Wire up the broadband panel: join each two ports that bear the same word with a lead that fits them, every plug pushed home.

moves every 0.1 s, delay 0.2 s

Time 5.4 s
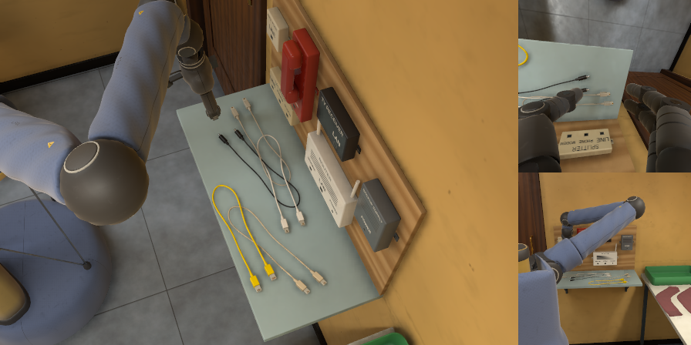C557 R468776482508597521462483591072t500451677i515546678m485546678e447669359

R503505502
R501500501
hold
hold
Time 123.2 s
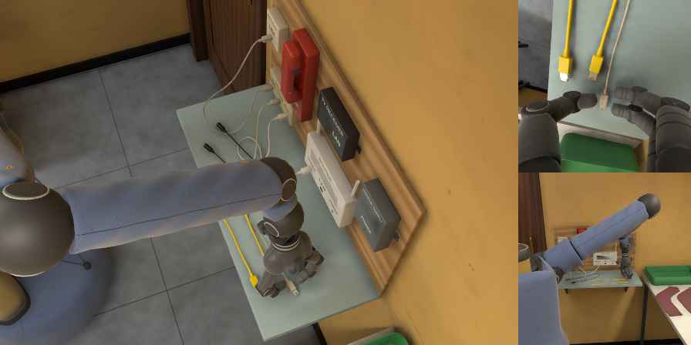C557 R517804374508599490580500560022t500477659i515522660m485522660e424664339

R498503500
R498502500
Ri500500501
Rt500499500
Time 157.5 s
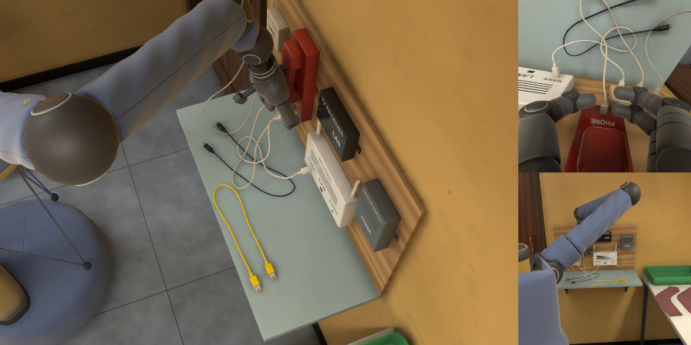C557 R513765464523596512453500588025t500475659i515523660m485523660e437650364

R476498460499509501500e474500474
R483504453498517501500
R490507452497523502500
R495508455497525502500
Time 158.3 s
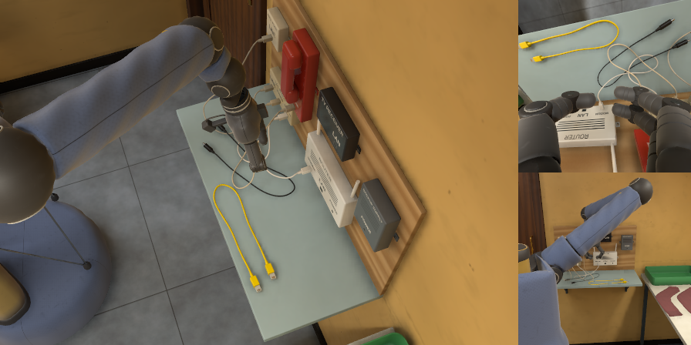C557 R500765436523597501486502599025t500475659i515523660m485523660e420647349

R501510463498527503500e504500503
R501510465498527503500
R502511464498527503500
R502513463499527503500
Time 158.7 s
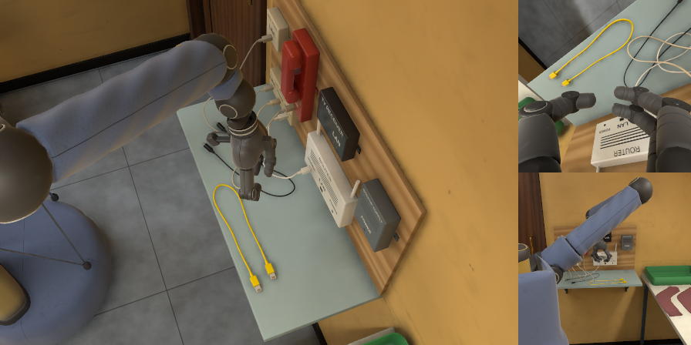C557 R501770419517598490525505597025t500475659i515523660m485523660e420647349

R503514462499526503500
R503517461499526503500
R504521462500525503500
R504524463500523502500
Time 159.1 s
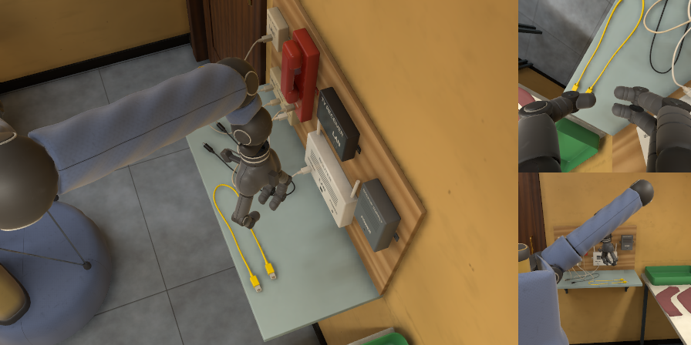C557 R502777402506598484563509577025t500475659i515523660m485523660e421650348

R502523471500517502500
R500520482499511501500
R500513493499506500500
R499506498500503500500
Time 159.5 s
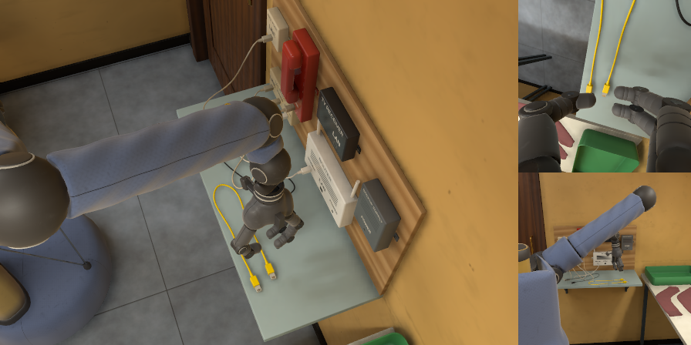C557 R504787387496599484584512553025t500475659i515523660m485523660e424656345

R498501500
hold
hold
hold
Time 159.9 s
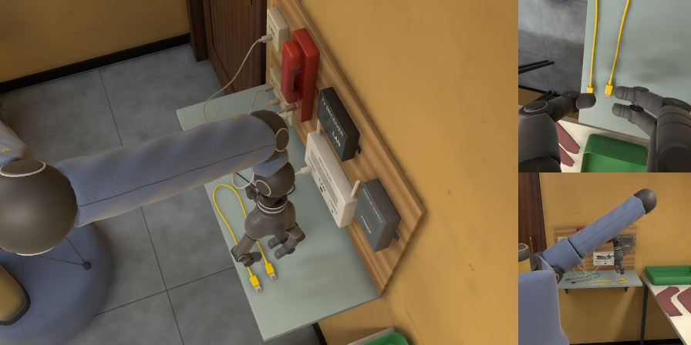C557 R504791385495599484587513547025t500475659i515523660m485523660e425658344

R500507500500500499500
R501516500500501498500
R501524499
R501526499
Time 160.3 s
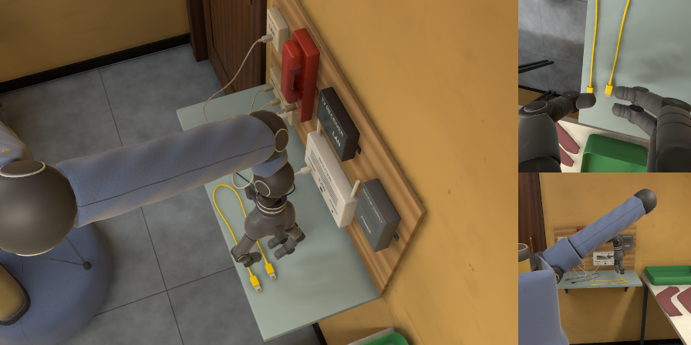C557 R504792385495599484587512547025t500475659i515523660m485523660e426659344

R500522499500500499500
R499516500
R498510500
R498506500
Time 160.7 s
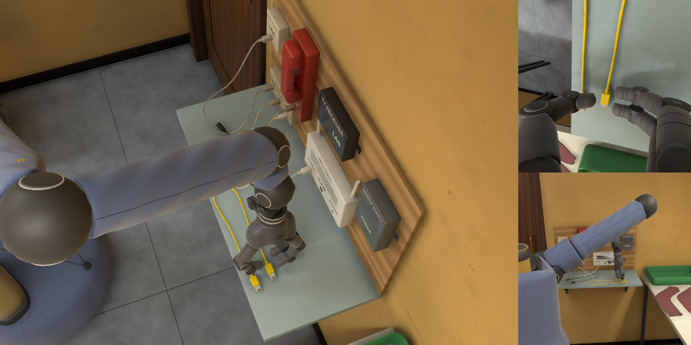C557 R505803384496599484588511546025t500475659i515523660m485523660e429665343

R498503500
R498502500i500500501
R498502500
hold
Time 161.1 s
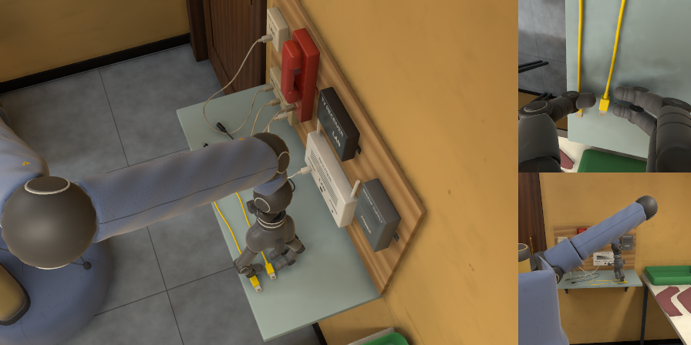C557 R505806385497599484588510546025t500475659i515523659m485523660e430666343

Ri500501502
Ri500501503
Rt500505500i500498502m500496500
R499501500i500497502m500495500
R499500500t500505500i500496501m500495500
Rt500504500i500496501m500495500
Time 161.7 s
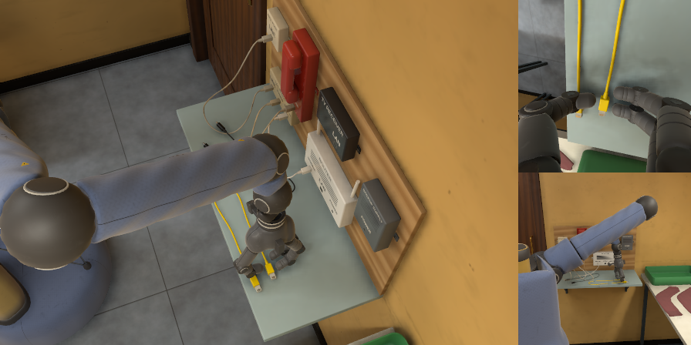C557 R505806385497599485588510546025t500475659i515522659m485523660e430666343

Ri500496501m500495500
Rt500503500i500496501m500495500
R498500500t500500499i500496501m500499500
Ri500500501
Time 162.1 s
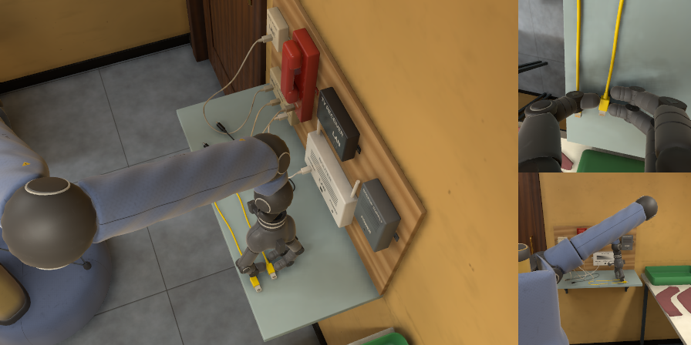C557 R506806385497599484588510546012t500482659i515517659m485516660e430666343

Rt500507496i500496498m500494497
R498498500t500514493i500491496m500488494
R498495500t500517490i500488494m500485492
R498490500t500515491
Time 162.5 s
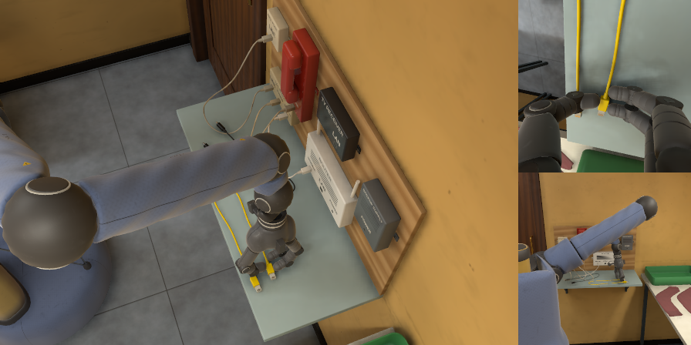C557 R506806385497599484588510546009t500482658i515514659m485515660e430666343

R498487500t500512493i500492496m500487494
R499484500t500509496i500495498m500490496
R499483500t500508496i500496498m500491496
R499485500t500507496i500496498m500491496
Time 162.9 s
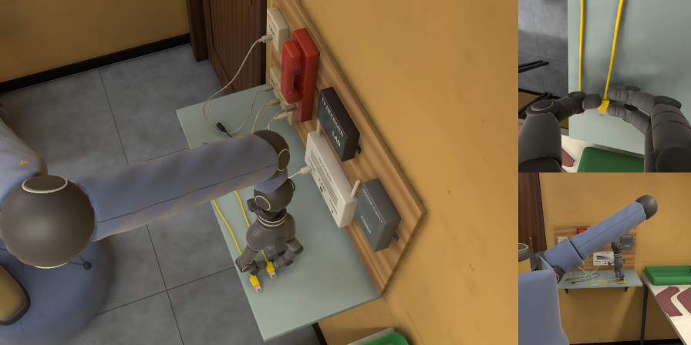C557 R505804385497599484588510547006t500484658i515512658m485515660e429665343

R499489500i500496498m500492496
R499494500t500506497m500492497
Ri500497499
Rm500493497
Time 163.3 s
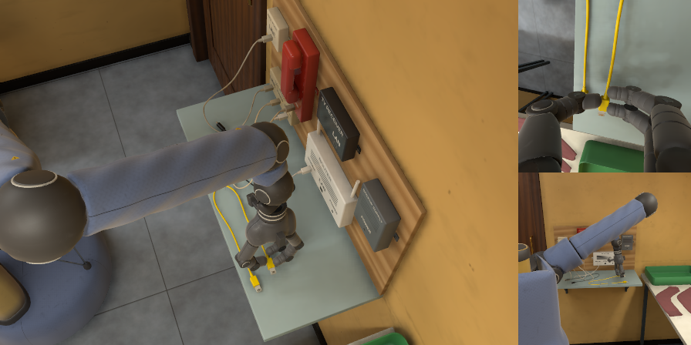C557 R505798385497599484588510547007t500484658i515513659m485514661e427662343

hold
Rt500505498
R499495501500498500500i500497499
R500488503500493499500e499493504
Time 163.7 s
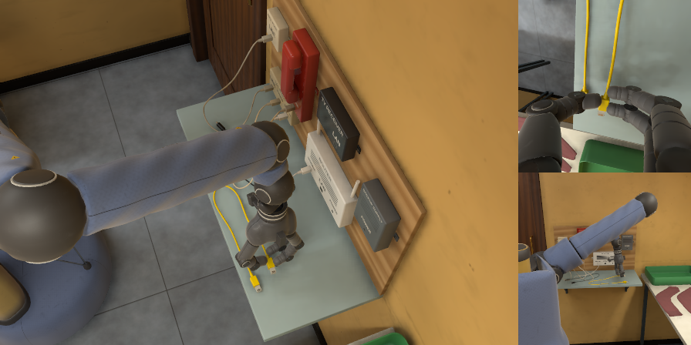C557 R506798385497599484588511547007t500484658i515513659m485514661e427662343

R503481506500486498500m500494497
R508478511499480498500
R511480515499476498500
R511485517500474498500
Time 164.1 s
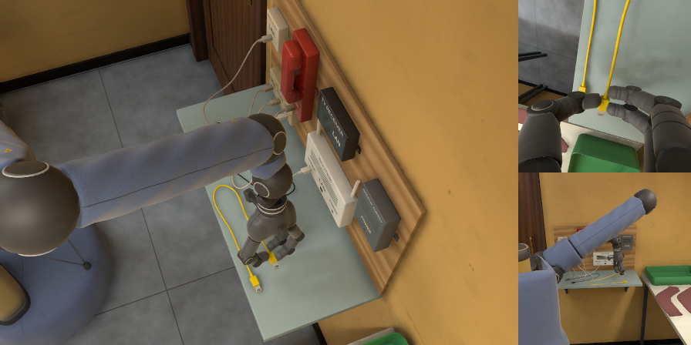C557 R507793386500599484581509559007t500484659i515513660m485514661e426659344

R510488517500473498500t500506497i500496498m500493497
R509490518500473498500
R507493518500474498500
R505495520501474498500
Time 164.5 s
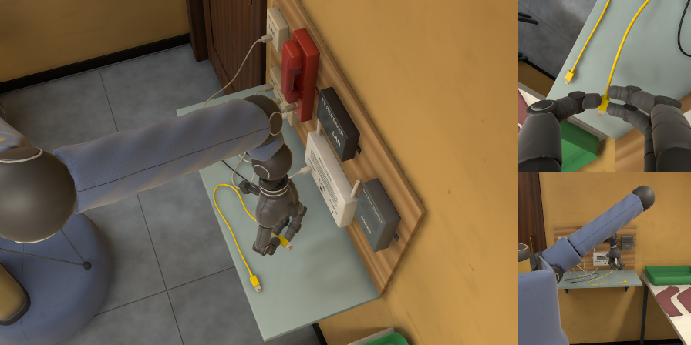C557 R512787394509598485553508584007t500484659i515513660m485514661e425655347

R503496520501474498500
R502496520502473498500
R501497520502473498500
R501498521502474498500
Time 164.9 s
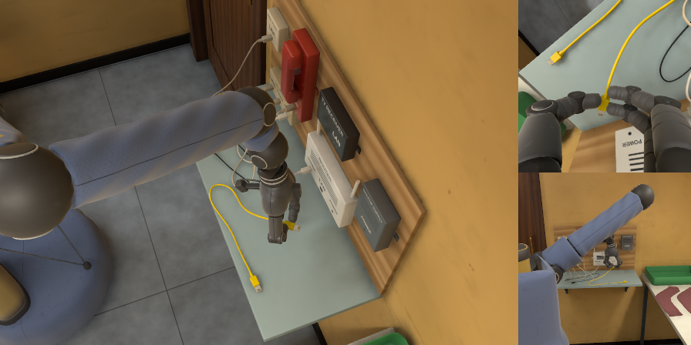C557 R515786402516598490518507598007t500484659i515513660m485514661e425654348

R503499522502474498500e501502500
R505500524502473498500e504504501
R507501522501476498500
R509501518501481499500
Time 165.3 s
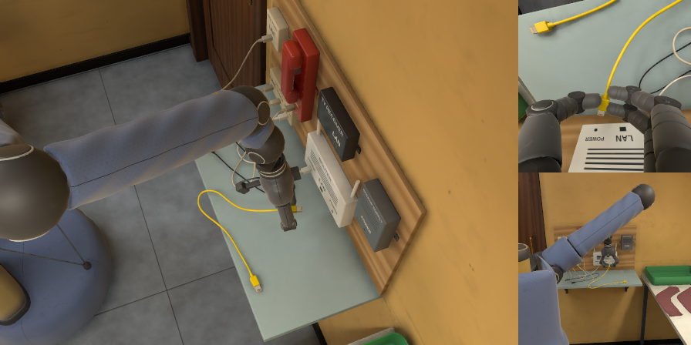C557 R517786411520598500479505598007t500484659i515513660m485514661e424653347

R509501512501486499500
R508500507501491499500t500505497i500497498m500494497
R506499504501495499500t500504498i500498499
R503498503501497500500
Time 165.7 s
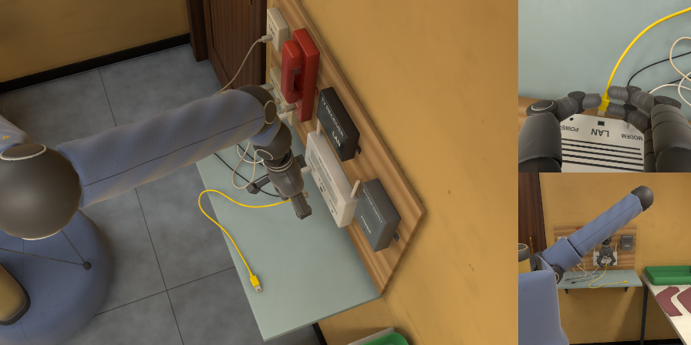C557 R521787418521598506455504589007t500484659i515513660m485514661e427655348

R501498502501498500500
R501499501
R500499500
hold
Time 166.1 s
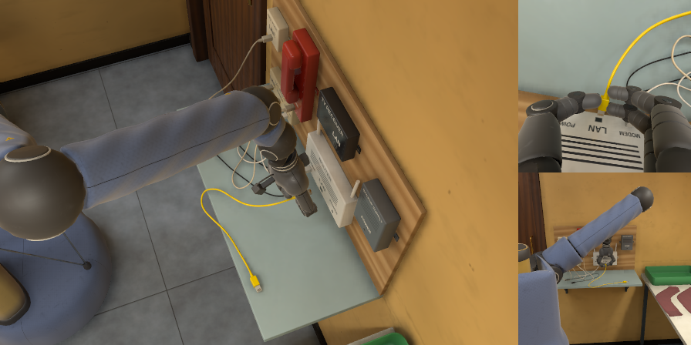C557 R522787419520598508451503587007t500484659i515513660m485514661e428656348

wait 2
R501497501499498500500
R503497501499497501500
R506498503499498501500
R508499503
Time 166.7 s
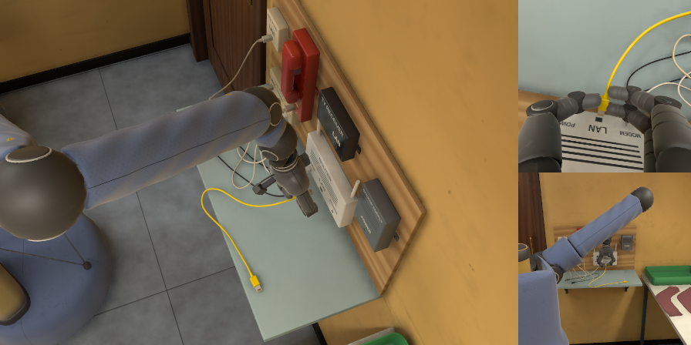C557 R523787420520598508450503587007t500484659i515513660m485514661e428656349

R509499504
R507499503500499500500
R504501502
R503501502
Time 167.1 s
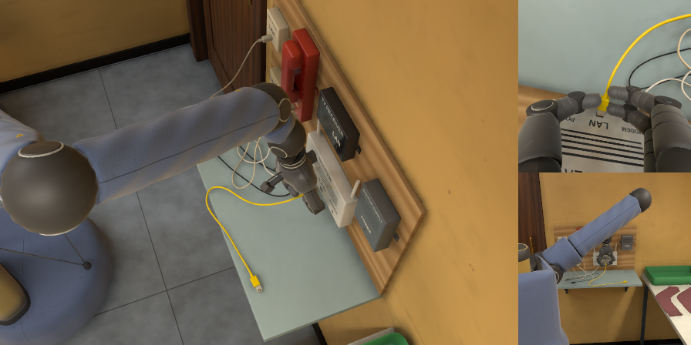C557 R526787421519598507449503586007t500484659i515513660m485514661e432657351

R501501502
R501501501
R500502501
R500501501
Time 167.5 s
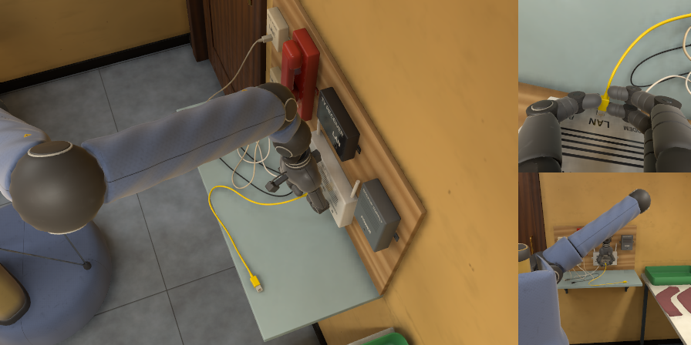C557 R529789422519598508448503585007t500484659i515513660m485514661e433659352

R500500501
R501499501
R502497501t500505497
R504495502t500506497i500497498
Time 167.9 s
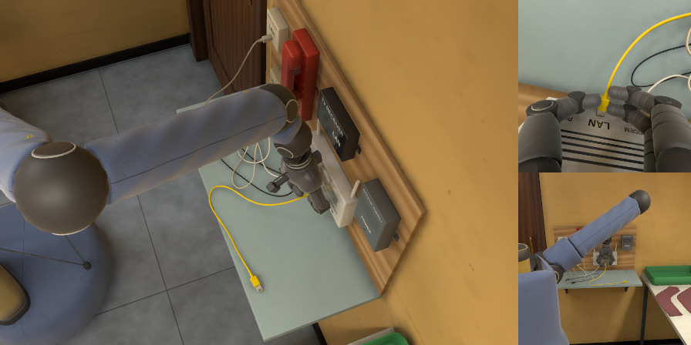C557 R529790422519598508448503585007t500484659i515514660m485514661e434659352

Ri500496498m500493497
hold
Rt500507496
hold
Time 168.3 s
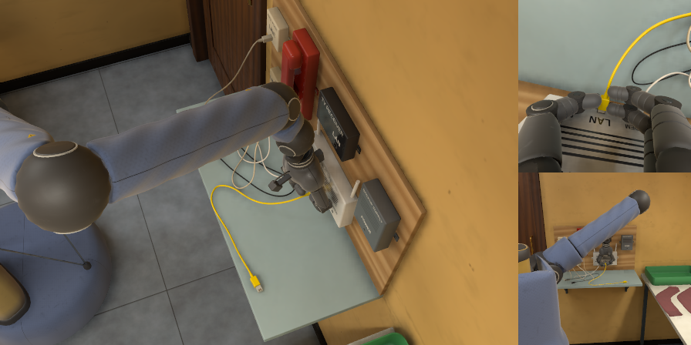C557 R530789422519598508448503585007t500484659i515513659m485514661e435660352

hold
R499498500t500506497i500497499m500494497
Rt500501499i500501500m500499498
R499498500t500496500i500506501m500505499
R498498500t500494500i500507501m500506499
R496499499500502501500i500507501m500506500
R494500497501503501500i500503500
R493501497502504501500
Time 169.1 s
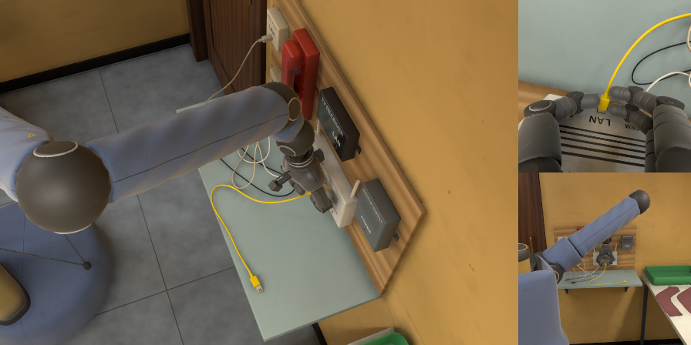C557 R530789423519598508448503585014t500480659i515518660m485517660e435659352

R493500497502503501500
R496499499501502501500
hold
R498499500m500499500
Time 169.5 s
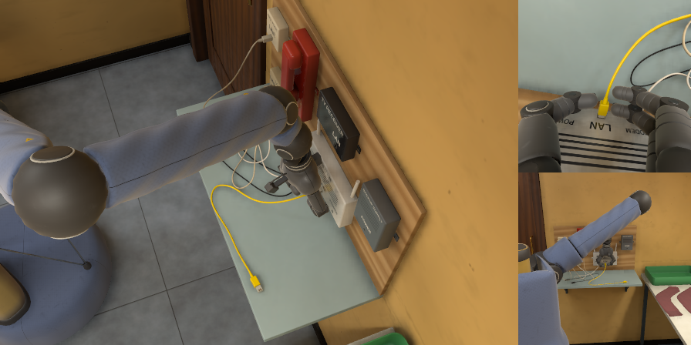C557 R528790421518598509452501588020t500478659i515521660m485521660e434660351

hold
hold
hold
hold
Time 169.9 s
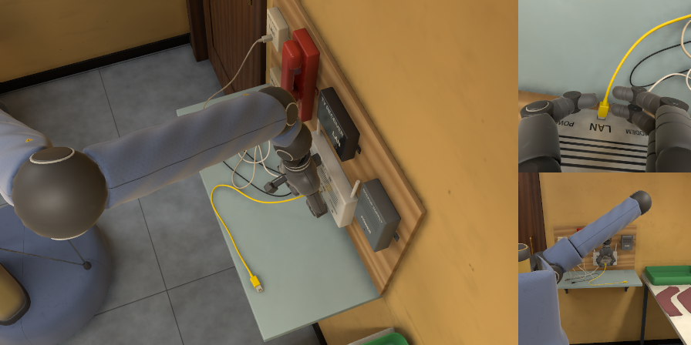C557 R528790421517598509453500588020t500478659i515521660m485521660e434660350

R498499500t500505500i500495500m500495500
hold
R498499499t500505500i500495500m500495500
Rt500504500i500495500m500495500
Rt500503500i500495500m500500499
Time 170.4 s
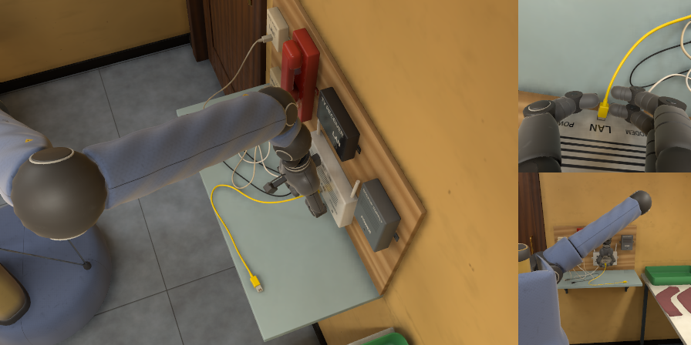C557 R528790421517598509453500588013t500481659i515517660m485517660e433660350

Rt500503500i500495500
Rt500504500i500495500
Rt500499500i500495500
R499498501i500494500
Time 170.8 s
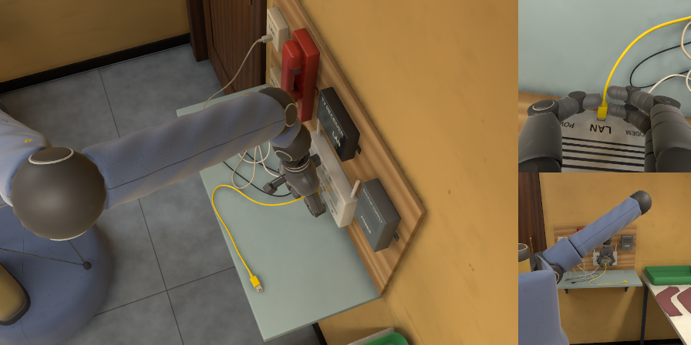C557 R527790421517598509453500588007t500485659i515513660m485515660e433660350

R500498501i500494499
R504498502i500494499
R508497503t500508496i500494496m500495498
R510497505t500515492i500490493m500489495
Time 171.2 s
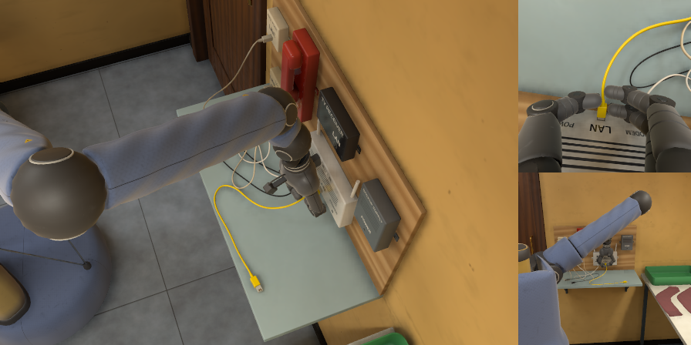C557 R527790421517598509453500588005t500484659i515508661m485516660e434660350

R511497506t500521487i500485490m500485492
Rm500485492
R507498503
hold
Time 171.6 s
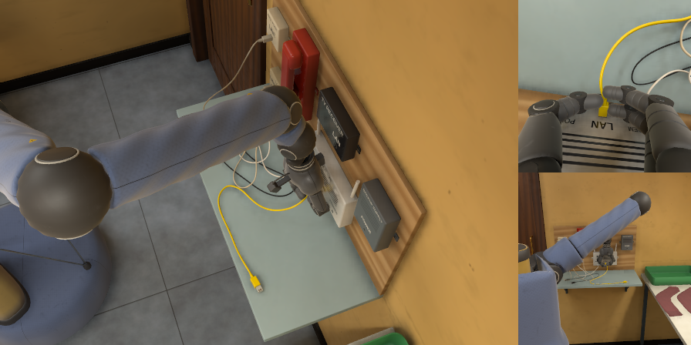C557 R530790422517598509453500588001t500487658i515506659m485515659e436661352

hold
R501498501t500515490i500488492m500486493
R497498499t500505496i500499497m500494497
Rt500493501i500512500m500504500
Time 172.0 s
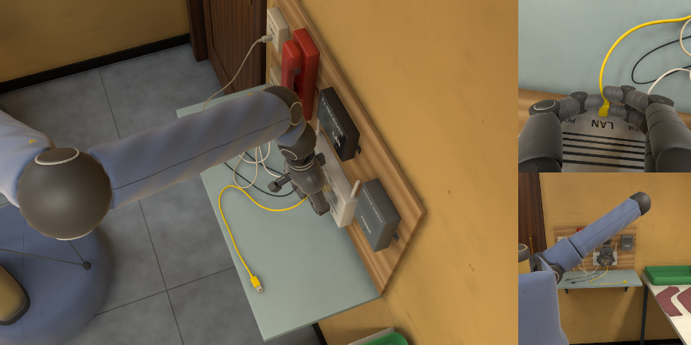C557 R530790422517598509453500588000t500487657i515506659m485515659e436662351

Rt500488503i500516502m500508501
Rt500488503i500516502m500509501
Rt500492501i500510501m500506501
Rt500498499i500503500m500502500
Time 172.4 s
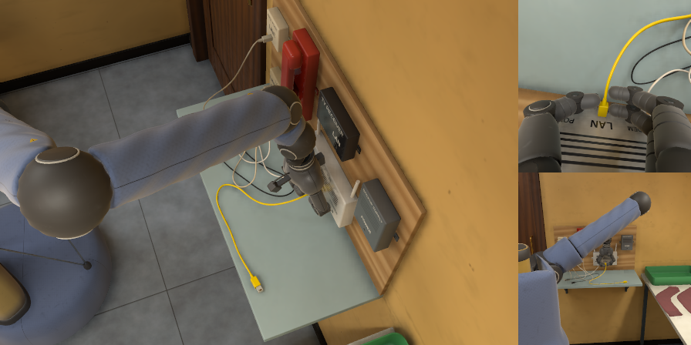C557 R530790422517598509453500588017t500479659i515518660m485520660e435661351

Rt500501499
hold
Ri500499500m500501501
hold
hold
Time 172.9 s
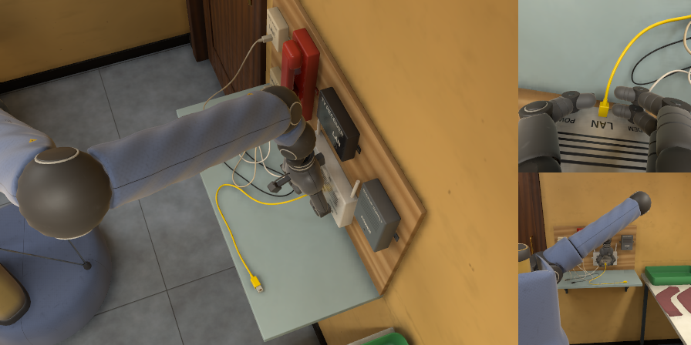C557 R530790422517598509453500588024t500476659i515523660m485523660e435661351

R496495499t500501500i500499500m500499500
R493491498t500503499i500498499m500497499
R487486495t500505497i500496498m500496498
R479484493t500501500i500499500m500499500
R467483494500499500500t500498501
R458484497500497501500e473483490
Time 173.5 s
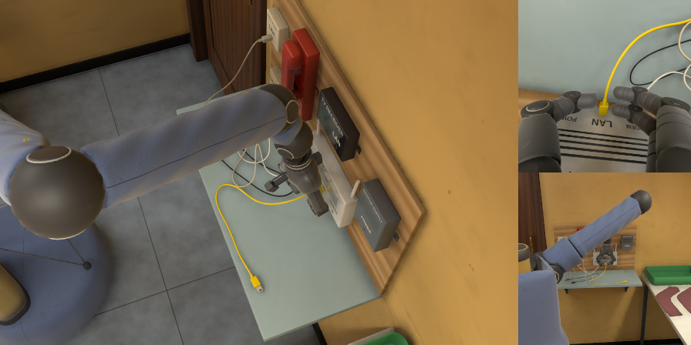C557 R527787421517598509453500588020t500478658i515521659m485521660e432659350

R453485503500488501500
R453486509499479501500m500501500
R456488512499473501500
R461490513499471502500
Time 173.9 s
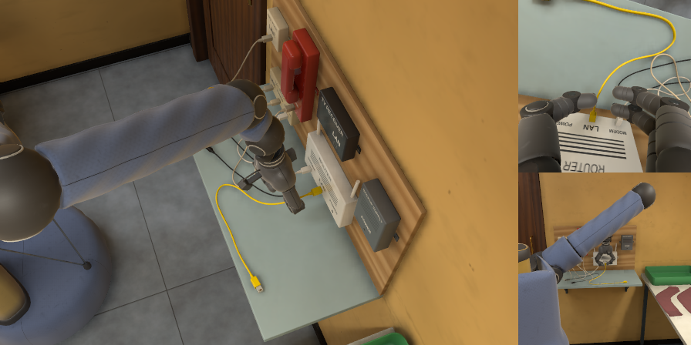C557 R514782419517598509450500586021t500477659i515521660m485521660e420651346

R465492515499470502500
R468492517499470502500
R469493518499470501500
R471494519500470501500
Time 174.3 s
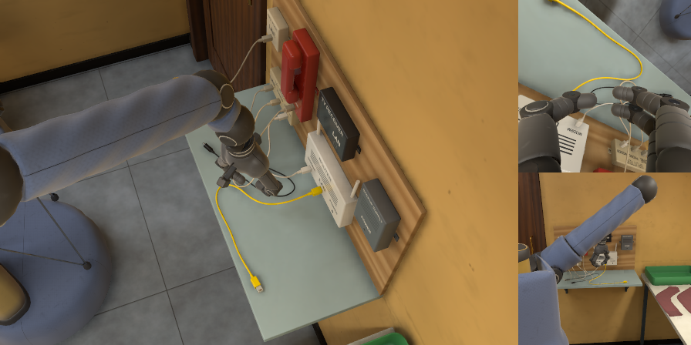C557 R495777425511598514418501557022t500477659i515521660m485522660e411645345

R474496521500470501500e503492510
R476499523499470501500
R478500525499471501500
R480502527499471501500
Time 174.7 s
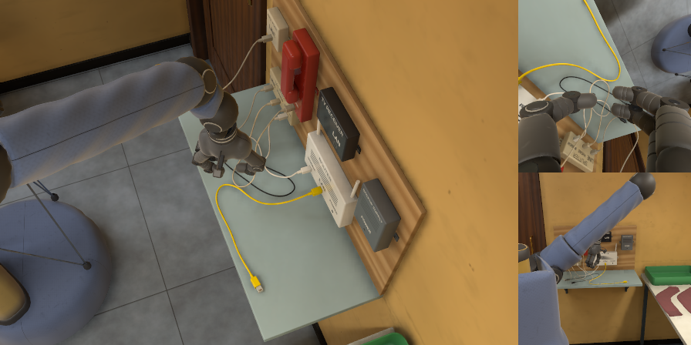C557 R483775433503599516401501517022t500477659i515521660m485522660e410641348

R483504528499471500500
R484507530499470500500
R486510532500471500500
R488513534500471500500
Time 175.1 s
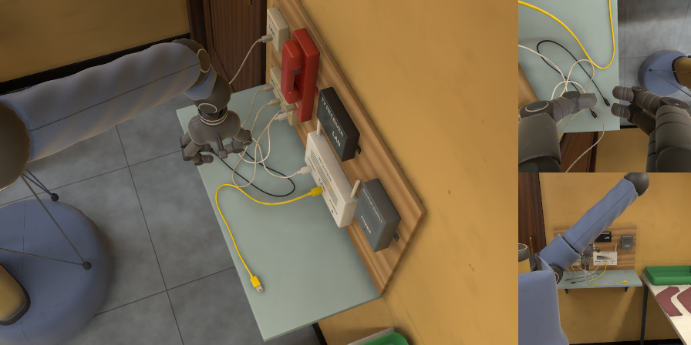C557 R475776444497599513403500474022t500477659i515521660m485522660e416638355

R489518535500472499500e534504532
R490522534500473499500
R493522525500479500500
R496519515500487500500
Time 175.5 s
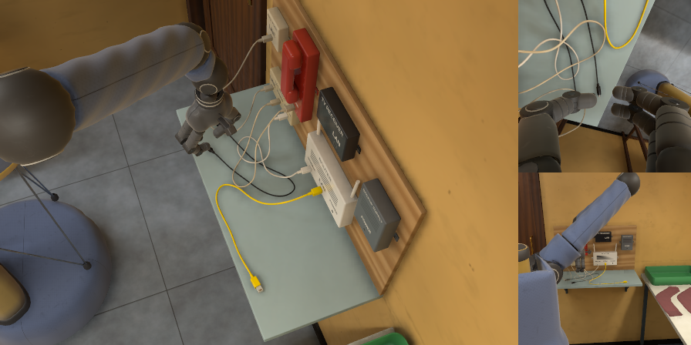C557 R470781456492599510420500440022t500477659i515521660m485522660e428638367

R498512506501493499500
R498505502501497499500
R498501500
R498500500500500500500
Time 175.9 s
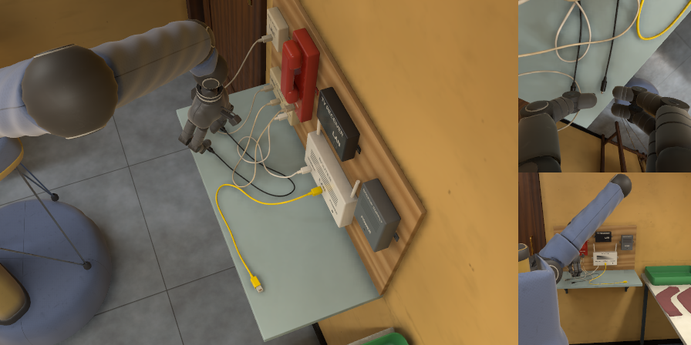C557 R468791465490599507439499420022t500477659i515521660m485522660e438641376

R499499500
hold
hold
hold
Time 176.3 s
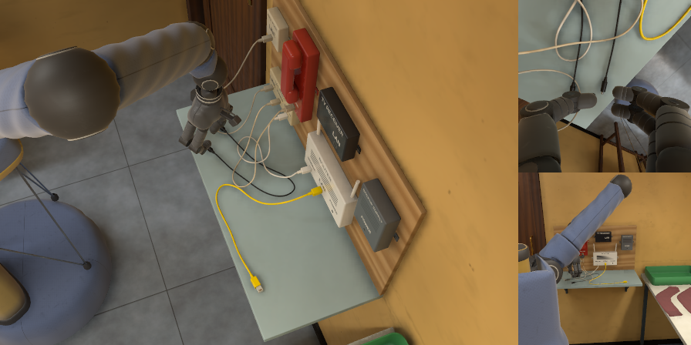C557 R468792465490599507440500420022t500477659i515521660m485522660e439641377

R499507500500503500500
R500515499500506500500
R500523499501507500500
R500525499501506499500
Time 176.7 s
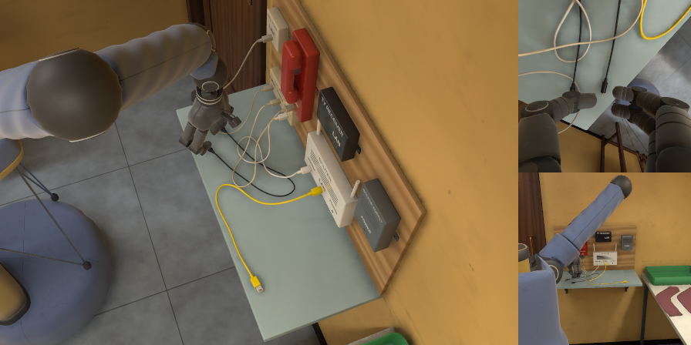C557 R468793465490599507439500421022t500477659i515521660m485522660e439642376

R499522500
R498516500
R498511501
R498507500
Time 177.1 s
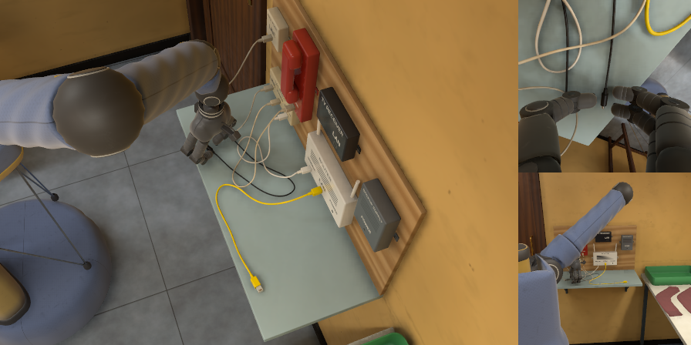C557 R469804465491599508433500426022t500477659i515521660m485522660e445649376

R499503500
R500502500500500500500i500501502
R500502500i500502502
Ri500502503
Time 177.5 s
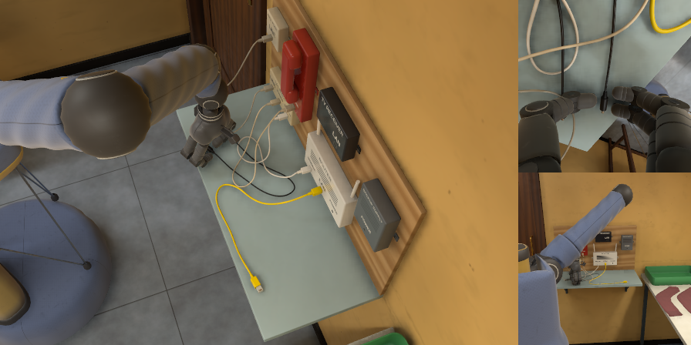C557 R468807465491599508433500426021t500477658i515520658m485522660e447652376

hold
Rt500500501i500502504
Rt500504501i500499503m500496500
R500501499t500505500i500497502m500495500
R500500499m500495500
Rt500503500i500497502m500495500e500501500
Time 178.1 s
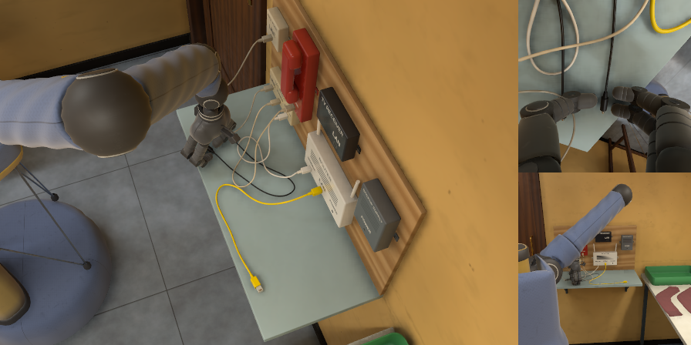C557 R468807465491599508433500426020t500478658i515521658m485521660e448652377

Rt500503500i500497502m500495500
Rm500495500
Rt500503500i500497502m500495500
Rt500504500i500497502m500495500
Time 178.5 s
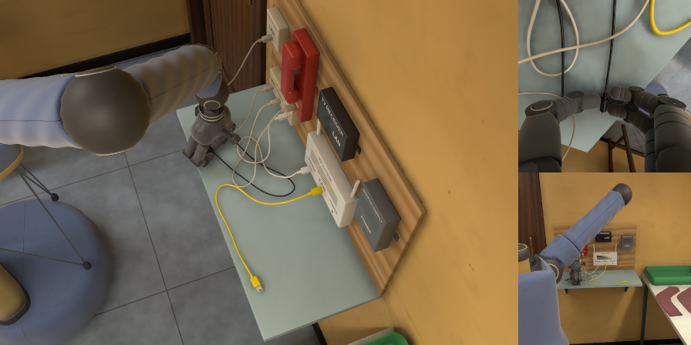C557 R469807465491599508433500426011t500482658i515517658m485515660e447651377

Rt500499500i500497502m500500499
Ri500497501m500501499
Ri500496501
R499498500i500496501
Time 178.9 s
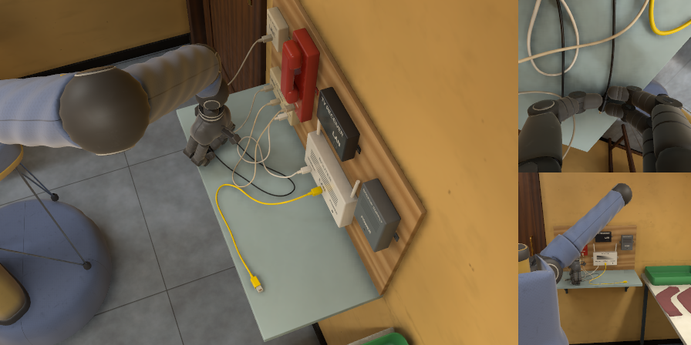C557 R469806465491599508433500426005t500485659i515514659m485511661e447651377

R499495500
R499492500i500496501
R498488500i500495500
R498484500i500495500
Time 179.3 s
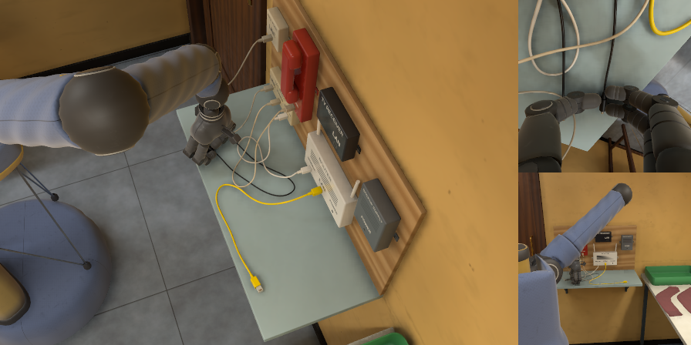C557 R469806465491599508433500426006t500483659i515510660m485512660e447650377

R498483500t500501500i500500499
R499485500t500504498i500499498m500497499
R499490500t500504500i500502500m500497500
R499494500t500505501i500501501m500496501
